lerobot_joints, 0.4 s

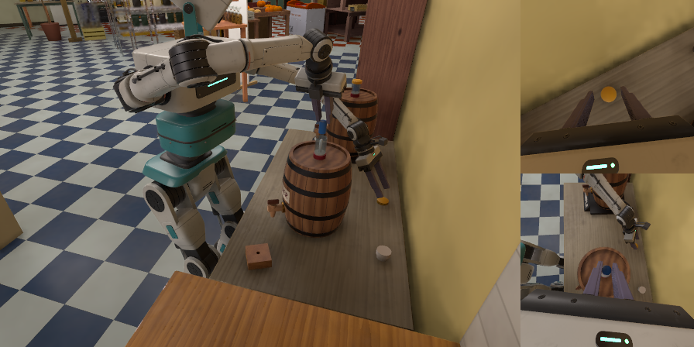R joints 115 13 -102 77 -50 66 -34, 484 84 405, -2 47 -88, 100 4 0, 22. L joints 66 41 -94 63 64 -35 32, 670 324 54, 54 -5 -84, -9 -100 0, 64. Torso joints 357. Base. Camera 799 -785 787, -45 71 -54, 85 53 -1
{"right_j1.pos": 114.7, "right_j2.pos": 13.2, "right_j3.pos": -101.8, "right_j4.pos": 77.2, "right_j5.pos": -50.1, "right_j6.pos": 66.2, "right_j7.pos": -34.2, "right_grip.pos": 17, "left_j1.pos": 66.4, "left_j2.pos": 41.3, "left_j3.pos": -93.9, "left_j4.pos": 63.3, "left_j5.pos": 63.8, "left_j6.pos": -34.7, "left_j7.pos": 31.5, "left_grip.pos": 50, "t1.pos": 356.6, "forward.pos": 0.0, "left.pos": 0.0, "turn_left.pos": 0.0}

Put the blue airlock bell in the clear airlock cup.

{"right_j1.pos": 114.4, "right_j2.pos": 13.3, "right_j3.pos": -102.4, "right_j4.pos": 77.9, "right_j5.pos": -50.2, "right_j6.pos": 65.0, "right_j7.pos": -34.2, "right_grip.pos": 14, "left_j1.pos": 66.4, "left_j2.pos": 41.2, "left_j3.pos": -93.9, "left_j4.pos": 63.2, "left_j5.pos": 63.9, "left_j6.pos": -34.7, "left_j7.pos": 31.5, "left_grip.pos": 50, "t1.pos": 356.7, "forward.pos": 0.0, "left.pos": -0.1, "turn_left.pos": 0.0}
